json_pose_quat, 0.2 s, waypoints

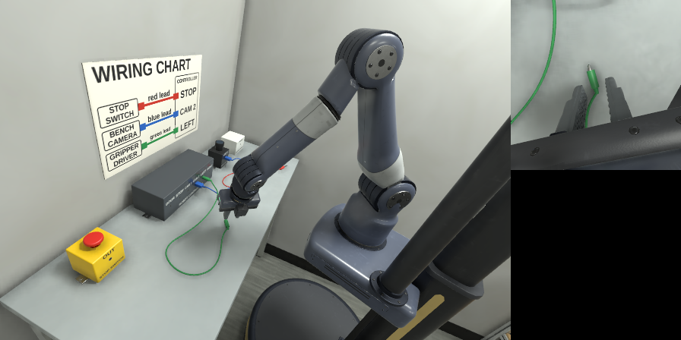R 388 248 62, 29 -18 -94, -53 -85 0, 26. Base. Camera 62 679 576, 46 -72 -53, -76 -62 18
{"arm": {"position": [0.388, 0.248, 0.062], "rotation": [0.048, 0.947, -0.270, 0.166], "gripper": 0.026}, "base": [0.000, 0.000, 0.000]}

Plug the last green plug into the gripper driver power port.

{"arm": {"position": [0.392, 0.251, 0.042], "rotation": [0.050, 0.946, -0.273, 0.166]}}
